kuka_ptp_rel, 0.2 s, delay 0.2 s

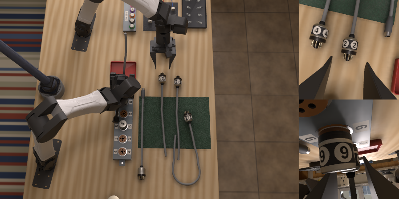R joints 45 13 117 14 54 -39, 299 48 851, -7 76 -65, -99 -10 -1, 44. L joints 3 20 104 49 61 105, 437 162 870, 9 -49 -87, -98 -18 0, 53. Camera 523 -541 2390, -7 34 -94, 98 19 0

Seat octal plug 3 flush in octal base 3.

R: PTP_REL {A1 -2.34, A2 -3.69, A3 -1.65, A4 6.60, A5 -1.26, A6 -2.55}
L: PTP_REL {A1 2.27, A2 2.29, A3 2.10, A4 -5.15, A5 0.37, A6 2.04}
L: GRIP(52.7)
